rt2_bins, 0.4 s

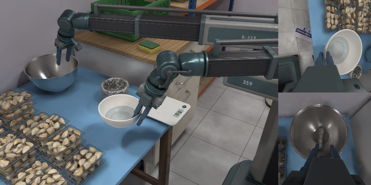R 313 -1000 163, -7 -41 -91, -99 17 0, 38. L 477 -466 162, 13 -37 -92, 2 -93 38, 12. Camera 1052 -56 746, -68 -47 -56, -57 82 -1

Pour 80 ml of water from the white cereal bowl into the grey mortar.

0 105 184 125 136 126 123 134 126 86 128 127 126 103 255
